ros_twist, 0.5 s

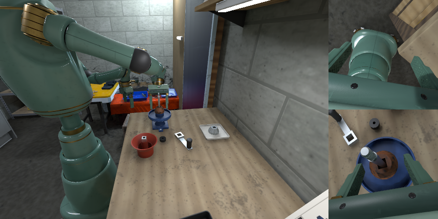R 419 -300 113, -32 -50 -80, -84 54 0, 73. L 348 -22 55, 0 0 -100, 0 -100 0, 110. Base. Camera 46 -913 473, 49 74 -46, 83 -56 -3

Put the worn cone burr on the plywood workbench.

right_twist: {linear: {x: -0.001, y: -0.001, z: -0.009}, angular: {x: 0.00, y: 0.00, z: 0.00}}
right_gripper: {position: 0.038}
left_twist: {linear: {x: 0.000, y: 0.000, z: 0.000}, angular: {x: 0.00, y: 0.00, z: 0.00}}
left_gripper: {position: 0.110}
cmd_vel: {linear: {x: 0.000, y: 0.000}, angular: {z: 0.000}}
